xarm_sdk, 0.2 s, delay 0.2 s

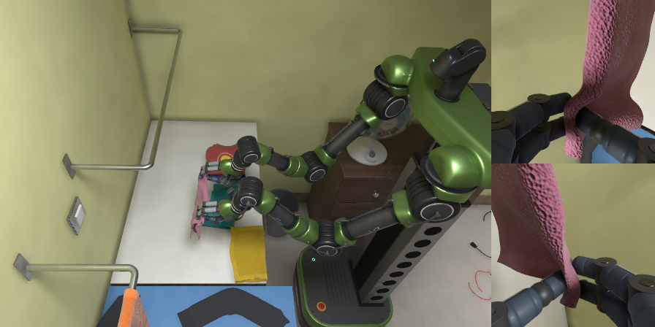R 745 -67 1070, 87 -10 -48, 48 0 88, 2, tips 0 -11 143, 12 8 146, -12 8 145. L 744 117 1069, 87 -11 -48, -48 0 -88, 0, tips 0 8 142, 12 -9 145, -12 -7 145. Base. Camera 649 792 2075, -5 -68 -73, -100 2 5
right.set_servo_cartesian([744.9, -66.8, 1070.0, 118.4, 2.7, 84.6])
right.set_gripper_position(10)
right.move_thumb(0.0, -11.0, 143.0)
right.move_index(11.5, 7.5, 145.6)
right.move_middle(-11.5, 7.7, 145.5)
left.set_servo_cartesian([744.1, 116.5, 1069.1, -118.4, -2.9, -95.4])
left.set_gripper_position(0)
left.move_thumb(0.0, 8.5, 141.8)
left.move_index(11.5, -8.7, 145.2)
left.move_middle(-11.5, -7.4, 145.2)
base.move(0.0, 0.0, 0.0)

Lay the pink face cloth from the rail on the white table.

right.set_servo_cartesian([761.9, -25.0, 1029.8, 126.6, 3.5, 85.1])
right.set_gripper_position(0)
right.move_thumb(0.0, 5.7, 134.5)
right.move_index(11.5, -8.0, 137.7)
right.move_middle(-11.5, -7.1, 138.4)
left.set_servo_cartesian([762.0, 157.6, 1029.7, -126.6, -3.6, -94.8])
left.move_thumb(0.0, -5.7, 134.7)
left.move_index(11.5, 5.6, 138.4)
left.move_middle(-11.5, 6.9, 138.4)
